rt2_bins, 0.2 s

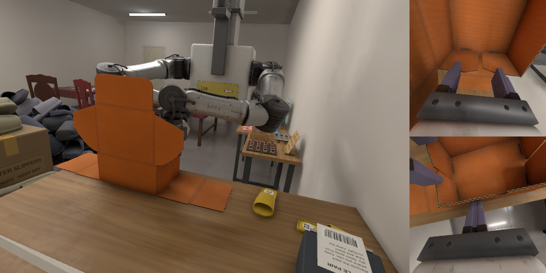R 468 -74 77, 64 -5 -77, -8 -100 0, 0. L 576 -14 102, 1 1 -100, -100 8 -1, 63. Base. Camera 1108 239 351, -92 -25 -30, -29 95 8

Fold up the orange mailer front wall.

0 128 128 128 128 128 128 254 128 128 128 128 128 128 81 128 128 128
